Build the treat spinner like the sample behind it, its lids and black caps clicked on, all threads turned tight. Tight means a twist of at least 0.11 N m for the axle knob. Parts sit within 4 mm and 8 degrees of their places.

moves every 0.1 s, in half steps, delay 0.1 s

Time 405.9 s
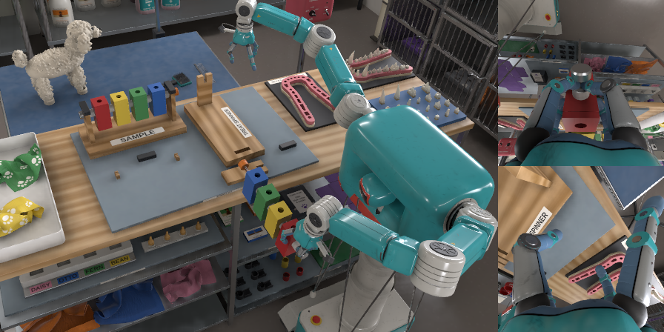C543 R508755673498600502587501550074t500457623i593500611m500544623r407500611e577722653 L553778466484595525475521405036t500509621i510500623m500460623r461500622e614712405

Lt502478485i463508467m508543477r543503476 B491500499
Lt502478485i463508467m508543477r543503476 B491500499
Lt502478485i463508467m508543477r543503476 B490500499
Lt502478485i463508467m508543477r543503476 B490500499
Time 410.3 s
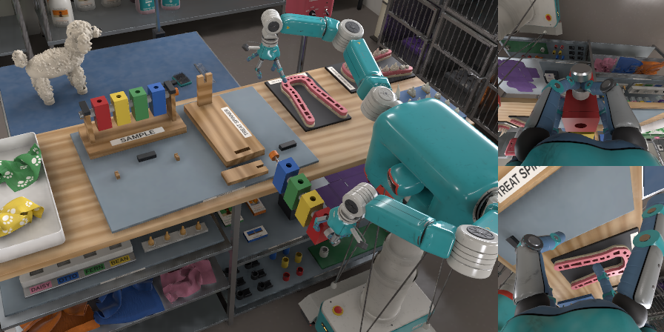C543 R531765654499600503558498581065t500460623i596500609m500539623r407500612e603722666 L577778478485596525474521406036t500509621i510500623m500460623r461500622e637712417

R497538365497448500500r497500497 Lt502478485i463508467m508543477r543503476
R496538368499446499500r498500498 Lt502478485i463508467m508543477r543503476
R495538370499446499500 Lt502478485i463508467m508543477r543503476
R495538367499448499500r498500498 Lt502478485i463508467m508543477r543503476
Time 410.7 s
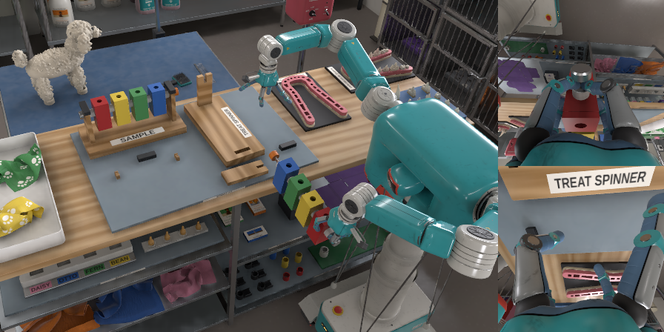C543 R530774625500600502521498598067t500460623i596500608m500540623r406500610e593721662 L577778478485596525474521406036t500509621i510500623m500460623r461500622e637712417

R495538367499448499500r497500497 Lt502478485i463508467m508543477r543503476
R496538368497446500500e422496447 Lt502478485i463508467m508543477r543503476
R495538370497448500500 Lt502478485i463508467m508543477r543503476
R495536372499450501500r498500498 Lt502478485i463508467m508543477r543503476
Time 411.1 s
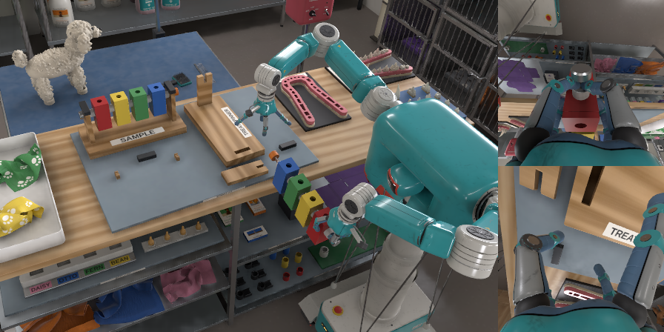C543 R529783595500600501482499598067t500460623i596500608m500540623r406500610e576720650 L577778478485596525474521406036t500509621i510500623m500460623r461500622e637712417

R497540387499454499500 Lt502478485i463508467m508543477r543503476
R497538411499464499500 Lt502478485i463508467m508543477r543503476
R499532442499476501500 Lt502478485i463508467m508543477r543503476
R500520470499488501500 Lt502478485i463508467m508543477r543503476
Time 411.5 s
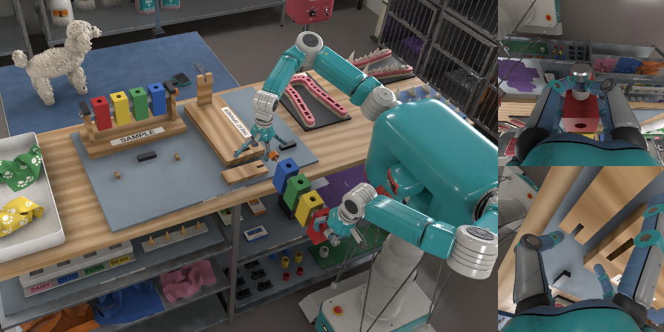C543 R528792575501600501455500589067t500460623i596500608m500540623r406500611e563722637 L576778478485596525474521406036t500509621i510500623m500460623r461500622e637712417

R502510490499496501500r498500498 Lt502478485i463508467m508543477r543503476
L501492501t502478485i463508467m508543477r543503476
Lt502478485i463508467m508543477r543503476
R503496503500500500500r498500498 Lt502478485i463508467m508543477r543503476
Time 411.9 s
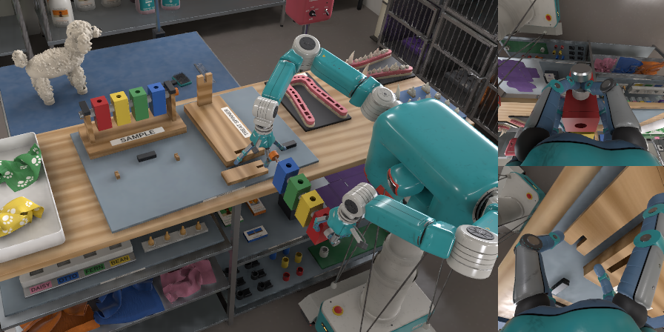C543 R528794573500600500453500589067t500460623i596500608m500540623r407500612e562723636 L576778478485596525474521406036t500509621i510500623m500460623r461500622e637712417

Lt502478485i463508467m508543477r543503476
R504502502 Lt502478485i463508467m508543477r543503476
R506510500r498500498 Lt502478485i463508467m508543477r543503476
R507520499 Lt502478485i463508467m508543477r543503476
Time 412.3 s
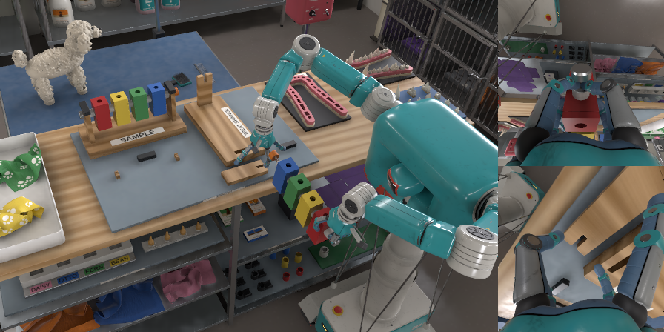C543 R528795574500600500453500588067t500460623i596500608m500540623r408500612e562723636 L576778478485596525474521406036t500509621i510500623m500460623r461500622e637712417

R508530500r498500498 Lt502478485i463508467m508543477r543503476
R507534502 Lt502478485i463508467m508543477r543503476
R504530502 Lt502478485i463508467m508543477r543503476
R503522500 Lt502478485i463508467m508543477r543503476
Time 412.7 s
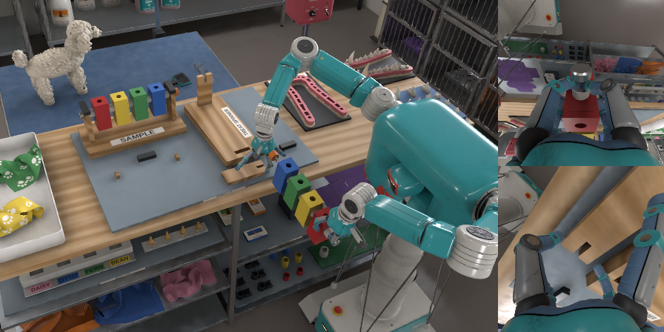C543 R529802574500600500453500588067t500460623i596500608m500540623r410500614e561725636 L576778478485596525474521406036t500509621i510500623m500460623r461500622e637712417

R503512500 Lt502478485i463508467m508543477r543503476
R501506501 Lt502478485i463508467m508543477r543503476
Lt502478485i463508467m508543477r543503476
Lt502478485i463508467m508543477r543503476
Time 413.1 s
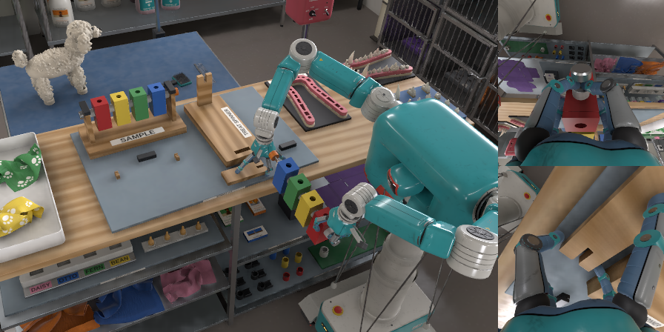C543 R529805573500600500453500588066t500460623i596500608m500539623r410500614e560727635 L576778478485596525474521406036t500509621i510500623m500460623r461500622e637712417

Rm500501500 Lt502478485i463508467m508543477r543503476
Lt502478485i463508467m508543477r543503476
Rt500504500m500495500r494500495 Lt502478485i463508467m508543477r543503476
Lt502478485i463508467m508543477r543503476
Rt500504500 Lt502478485i463508467m508543477r543503476
Rt500504500m500495500 Lt502478485i463508467m508543477r543503476
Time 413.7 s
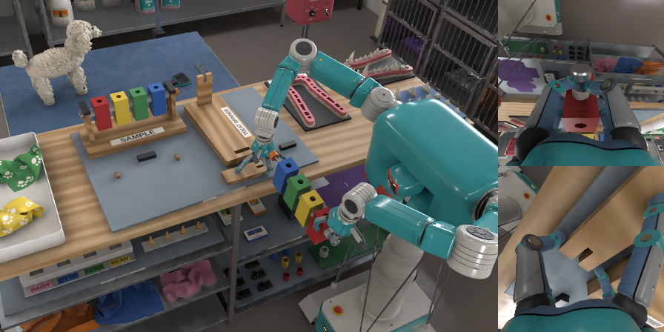C543 R529805573500600500453500588061t500462623i596500608m500537623r407500611e560727635 L576778478485596525474521406036t500509621i510500623m500460623r461500622e637712417

Rt500504500m500495500 Lt502478485i463508467m508543477r543503476
Rt500501500m500497500 Lt502478485i463508467m508543477r543503476
Rt500504499i497500503m500492498r501500501 Lt502478485i463508467m508543477r543503476
Rt500505499i495500504m500491498r504500504 Lt502478485i463508467m508543477r543503476
R503494500t500507499i495500504m500490498r506500505 Lt502478485i463508467m508543477r543503476
R500486500i495500504r506500505 Lt502478485i463508467m508543477r543503476
R494472497i495500504r505500504e500486494 Lt502478485i463508467m508543477r543503476
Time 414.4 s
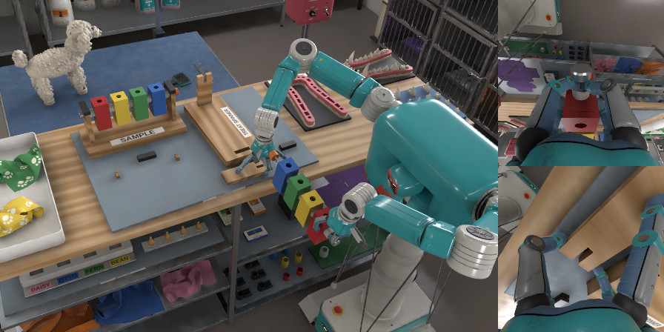C543 R529804573500600500453500588056t500465623i594500610m500534623r408500612e560727635 L576778478485596525474521406036t500509621i510500623m500460623r461500622e637712417

R489456494i495500504r504500503 Lt502478485i463508467m508543477r543503476
R485440489i495500504 Lt502478485i463508467m508543477r543503476
R478430488i494500504 L503494500t502478485i463508467m508543477r543503476
R471426483 Lt502478485i463508467m508543477r543503476
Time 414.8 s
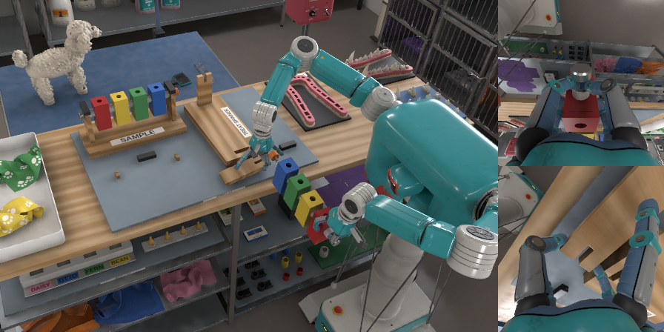C543 R526794572500600500453500589056t500465623i588500615m500534623r413500616e560723633 L576778478485596525474521406036t500509621i510500623m500460623r461500622e637712417

R466428480i495500503r501500501 Lt502478485i463508467m508543477r543503476
R463430480i495500503 Lt502478485i463508467m508543477r543503476
R461430481 Lt502478485i463508467m508543477r543503476
R467426484499504501500 Lt502478485i463508467m508543477r543503476
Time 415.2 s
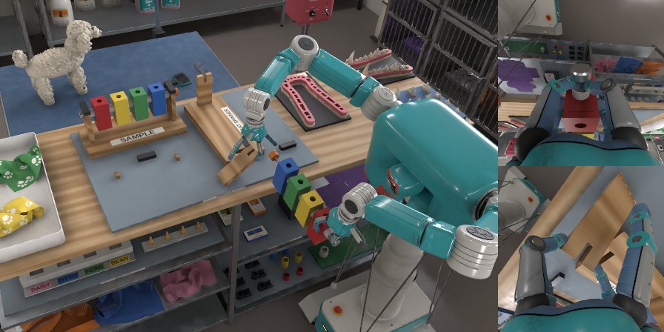C543 R518779567500600500453500589056t500465623i582500618m500534623r413500617e558719627 L576778478485596525474521406036t500509621i510500623m500460623r461500622e637712417

R478424490499510501500i497500501e498474477 Lt502478485i463508467m508543477r543503476
R490422504499522501500e506470489 Lt502478485i463508467m508543477r543503476
R499422517499538501500e514472504 Lt502478485i463508467m508543477r543503476
R506424530496556501500e518478516 Lt502478485i463508467m508543477r543503476
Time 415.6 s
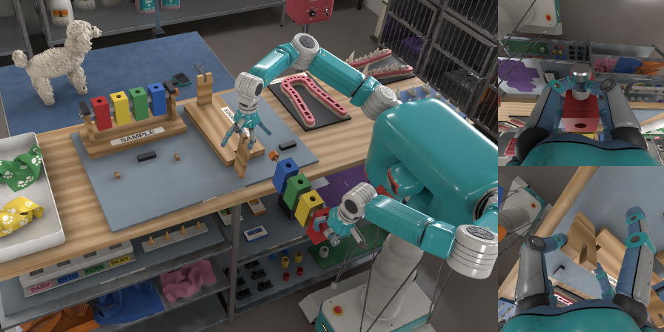C543 R513764566500600499465501594056t500465623i579500620m500534623r414500617e559713625 L576778478485596525474521406036t500509621i510500623m500460623r461500622e637712417

R507428537496570501500e522480524 Lt502478485i463508467m508543477r543503476
R508440541497578500500e523482525 Lt502478485i463508467m508543477r543503476
R509458540496580498500e523488528 Lt502478485i463508467m508543477r543503476
R508480541493580498500e523492531 Lt502478485i463508467m508543477r543503476
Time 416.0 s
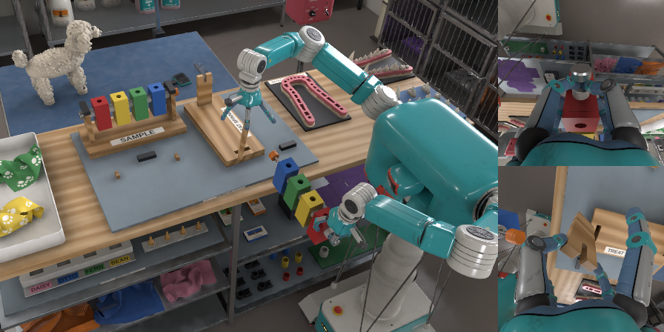C543 R514750574499600497517504598056t500465623i579500620m500534623r414500617e564710630 L576778478485596525474521406036t500509621i510500623m500460623r461500622e637712417

R508502541494580497500 Lt502478485i463508467m508543477r543503476
R508518539494576497500 Lt502478485i463508467m508543477r543503476
R507530534496570498500 Lt502478485i463508467m508543477r543503476
R507536529496556498500 Lt502478485i463508467m508543477r543503476
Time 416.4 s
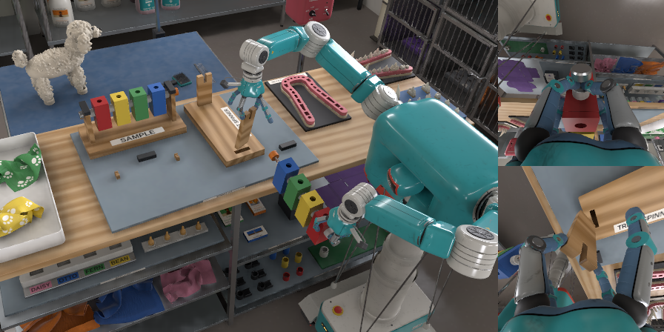C543 R515752583498600493569507572056t500465623i579500620m500534623r414500617e568711638 L576778478485596525474521406036t500509621i510500623m500460623r461500622e637712417

R506534519497538497500 Lt502478485i463508467m508543477r543503476
R504526510499522499500 Lt502478485i463508467m508543477r543503476
R501516504 Lt502478485i463508467m508543477r543503476
R503508503500502500500 Lt502478485i463508467m508543477r543503476
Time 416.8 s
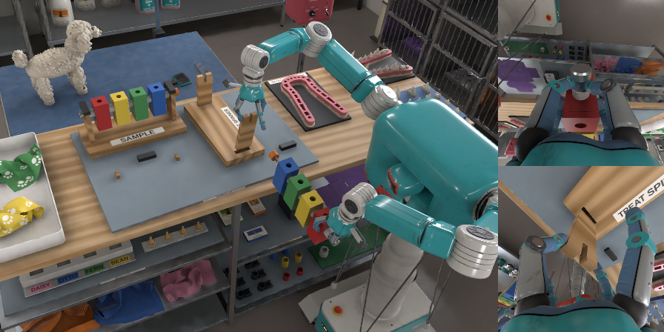C543 R516759586497600492585507552056t500465623i579500620m500534623r414500617e570713641 L576778478485596525474521406036t500509621i510500623m500460623r461500622e637712417

Lt502478485i463508467m508543477r543503476
Lt502478485i463508467m508543477r543503476
Lt502478485i463508467m508543477r543503476
Lt502478485i463508467m508543477r543503476
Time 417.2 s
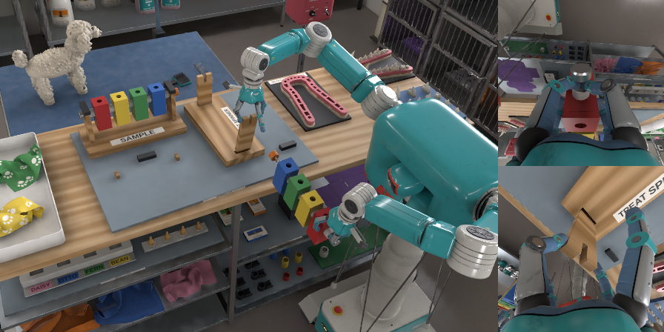C543 R516760586497600492585506552056t500465623i579500620m500534623r414500617e570713641 L576778478485596525474521406036t500509621i510500623m500460623r461500622e637712417

Lt502478485i463508467m508543477r543503476
R503496500501500501500t500508498i501500500m500488497r499500499 Lt502478485i463508467m508543477r543503476
R504496496507500505500t500514496m500480494 Lt502478485i463508467m508543477r543503476
R505496493514498509500t500518493i499500501m500474490 Lt502478485i463508467m508543477r543503476
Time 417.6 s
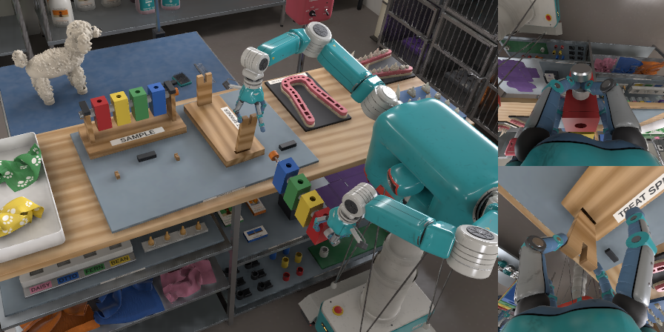C543 R516760586496600493585507552056t500465623i580500620m500534623r414500617e569713641 L576778478485596525474521406036t500509621i510500623m500460623r461500622e637712417

R506496492516498512500t500518493i497500501r499500499 Lt502478485i463508467m508543477r543503476
R507496493516498512500t500519494m500473490r499500499 Lt502478485i463508467m508543477r543503476
R506496497i497500501 Lt502478485i463508467m508543477r543503476
R503496500503500503500 Lt502478485i463508467m508543477r543503476
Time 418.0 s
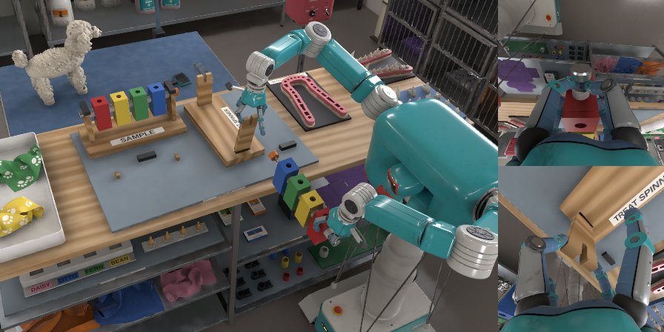C543 R516760585489599504584507554054t500466623i577500621m500534623r418500619e569712639 L576778478485596525474521406036t500509621i510500623m500460623r461500622e637712417

R503496500 Lt502478485i463508467m508543477r543503476
Lt502478485i463508467m508543477r543503476
Lt502478485i463508467m508543477r543503476
Lt502478485i463508467m508543477r543503476
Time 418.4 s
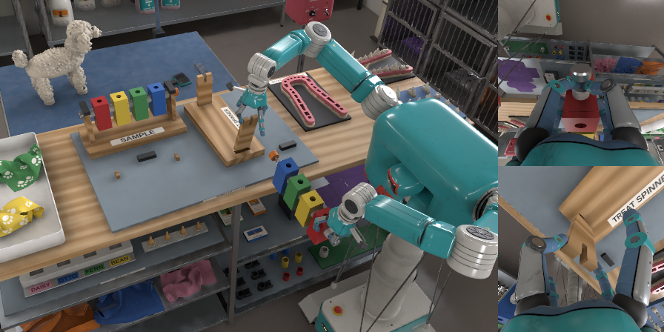C543 R516760584488599505584508554054t500466623i576500621m500534623r419500620e569712639 L576778478485596525474521406036t500509621i510500623m500460623r461500622e637712417

R503498503501500501500 Lt502478485i463508467m508543477r543503476
R503502503504502502500 Lt502478485i463508467m508543477r543503476
R503504503 Lt502478485i463508467m508543477r543503476
R503504500 Lt502478485i463508467m508543477r543503476
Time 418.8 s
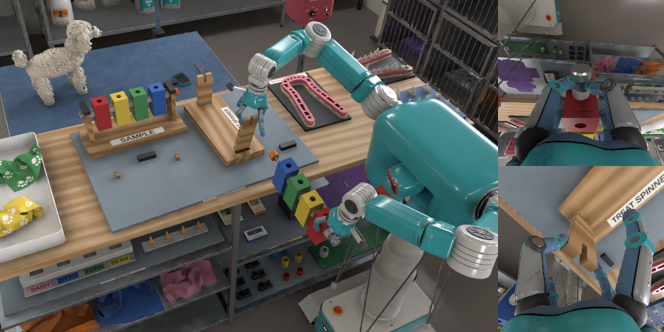C543 R516761585488599506584507553054t500466623i576500621m500534623r419500620e568712639 L576778478485596525474521406036t500509621i510500623m500460623r461500622e637712417

R503502500 Lt502478485i463508467m508543477r543503476
R503502500 Lt502478485i463508467m508543477r543503476
R503502503 Lt502478485i463508467m508543477r543503476
R503502503 Lt502478485i463508467m508543477r543503476
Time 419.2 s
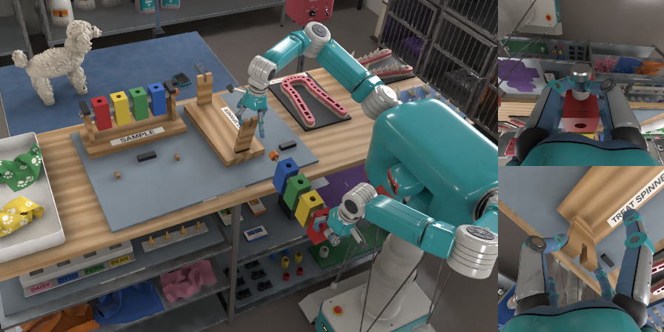C543 R516762585488599507584507553054t500466623i576500621m500534623r419500620e568713639 L576778478485596525474521406036t500509621i510500623m500460623r461500622e637712417

R501500501 Lt502478485i463508467m508543477r543503476
R503500500 Lt502478485i463508467m508543477r543503476
R503500500 Lt502478485i463508467m508543477r543503476
R504498502 Lt502478485i463508467m508543477r543503476
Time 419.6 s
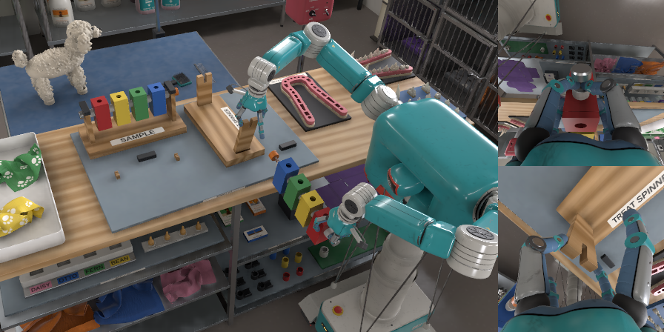C543 R516763585488599507584507553054t500466623i576500621m500534623r419500620e568713639 L576778478485596525474521406036t500509621i510500623m500460623r461500622e637712417

R501496501 L501496501500500500500t502478485i463508467m508543477r543503476
R501496501 Lt502478485i463508467m508543477r543503476
Lt502478485i463508467m508543477r543503476
Lt502479485i463508467m508543476r543503476
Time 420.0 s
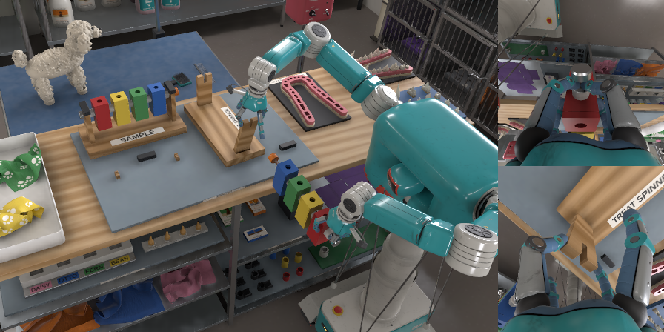C543 R516763585488599507584507553054t500466623i576500621m500534623r419500620e568713639 L576779478487596523475519405036t500509621i510500623m500460623r461500622e636711418

Lt502478485i463508467m508543477r543503476
Lt502478485i463508467m508543477r543503476
R504496502 Lt502478485i463508467m508543477r543503476
R507498502 L503494500t502478485i463508467m508543477r543503476
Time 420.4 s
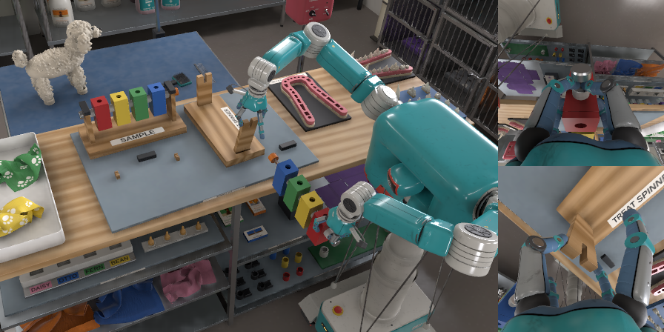C543 R516763585488599507584507553054t500466623i576500621m500534623r419500620e568713639 L576779478486596523475519405036t500509621i510500623m500460623r461500622e636711418

R504498507496500498500 Lt502478485i463508467m508543477r543503476
R495498521486500494500 Lt502478485i463508467m508543477r543503476
R486500532479500489500 Lt502478485i463508467m508543477r543503476
R483504535478500488500 Lt502478485i463508467m508543477r543503476
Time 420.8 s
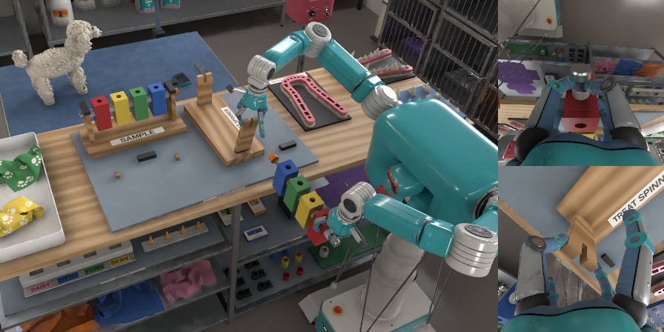C543 R516763587491600500585508553054t500466623i576500621m500534623r419500620e570714642 L577779478486596523475519405036t500509621i510500623m500460623r461500622e636711418

R485510528484500488500 Lt502478485i463508467m508543477r543503476
R488516516495500491500 Lt502478485i463508467m508543477r543503476
R488522505502500493500 Lt502478485i463508467m508543477r543503476
R487526498506500489500 Lt502478485i463508467m508543477r543503476
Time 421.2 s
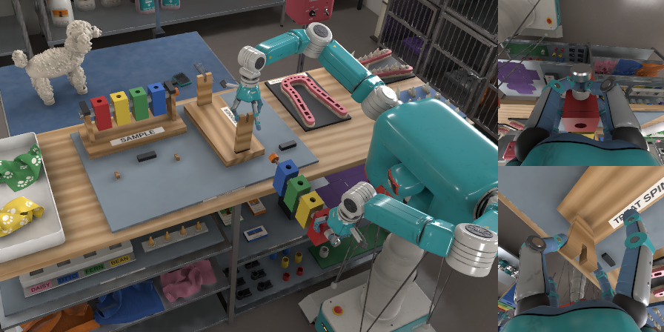C543 R513763591497599490585508552054t500466623i576500621m500533622r419500620e570715643 L577779478486596523475519405036t500509621i510500623m500460623r461500622e636711418

R489530497506500489500t500520493m500475491 Lt502478485i463508467m508543477r543503476
R496526498 Lt502478485i463508467m508543477r543503476
R499520501 Lt502478485i463508467m508543477r543503476
R499514501 Lt502478485i463508467m508543477r543503476
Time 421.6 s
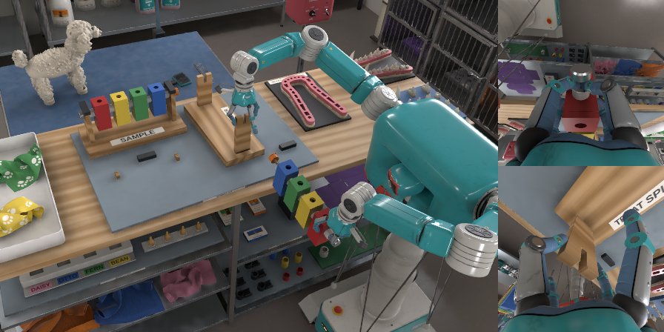C543 R511767590503600493585501552054t500466623i576500621m500533622r419500620e567716639 L577779478486596523475519405036t500509621i510500623m500460623r461500622e636711418

Lt502478485i463508467m508543477r543503476
Lt502478485i463508467m508543477r543503476
Lt502478485i463508467m508543477r543503476
R500512503 L500492503507500505500t502478485i463508467m508543477r543503476
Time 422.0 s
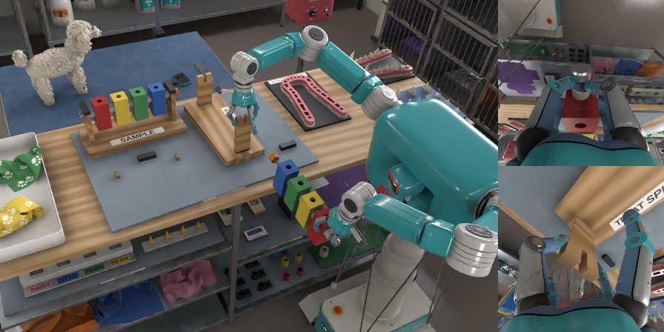C543 R511767590503600493585501552054t500467622i576500621m500534622r419500620e567716639 L577779478486596523475519405036t500509621i510500623m500460623r461500622e636711418

R500508503 L501490501508500506500t502478485i463508467m508543477r543503476
R500498503 L500490500508500506500t502479485i463508467m508543476r543503476
R500488506499500499500 Lt502478485i463508467m508543477r543503476
R501478510492500500500 Lt502478485i463508467m508543477r543503476
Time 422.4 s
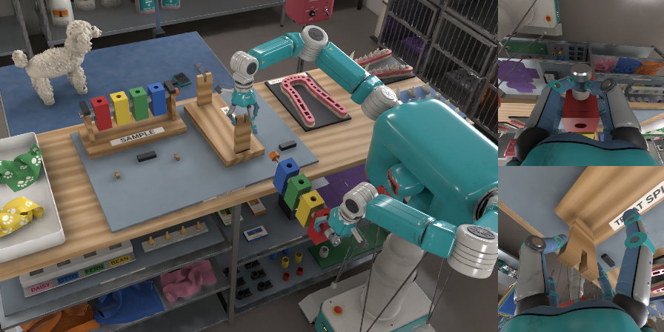C543 R510766590503600493585501552054t500467622i576500621m500534623r419500620e567716639 L577778478485596525474521406036t500509621i510500623m500460623r461500622e637712417

R503472516484502501500 Lt502478485i463508467m508543477r543503476
R503478519482502501500 Lt502478485i463508467m508543476r543503476
R502492517483502499500 Lt502478485i463508467m508543477r543503476
R501504513486502499500 Lt502478485i463508467m508543477r543503476
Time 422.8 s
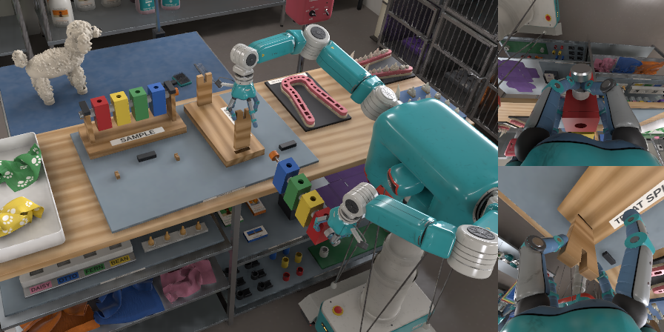C543 R510762593503598482586506551054t500467622i576500621m500534623r419500620e570717643 L577778478485596525474521406036t500509621i510500623m500460623r461500622e637712417

R501508507 Lt502478485i463508467m508543477r543503476
R503506503 Lt502478485i463508467m508543476r543503476
R503502500 Lt502478485i463508467m508543476r543503476
Lt502478485i463508467m508543477r543503476
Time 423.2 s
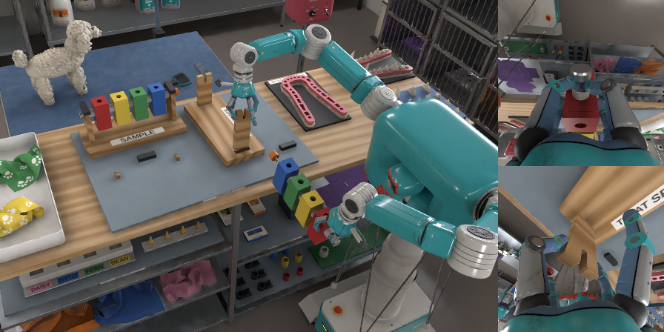C543 R510764594504597478586508550054t500467622i576500621m500534623r419500620e571718644 L577778478485596525474521406036t500509621i510500623m500460623r461500622e637712417

Lt502478485i463508467m508543477r543503476
R504496502 Lt502478485i463508467m508543477r543503476
R504496502499500499500 Lt502478485i463508467m508543477r543503476
R501494504494500497500 Lt502478485i463508467m508543477r543503476
